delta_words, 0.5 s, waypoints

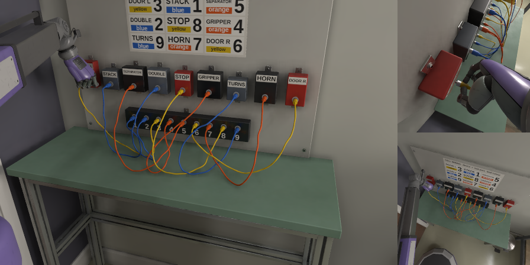R -434 354 1180, -31 83 46, 84 47 -28, 0, tips 16 37 104, 20 58 102, 7 33 70, -8 29 64, -17 31 56. Base. Camera 1367, 0 42 91, 100 1 0

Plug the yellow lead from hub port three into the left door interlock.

R right 2 away 9 tipaway 0t505519488i502485490m500500500r500500498l501500501 B500500500
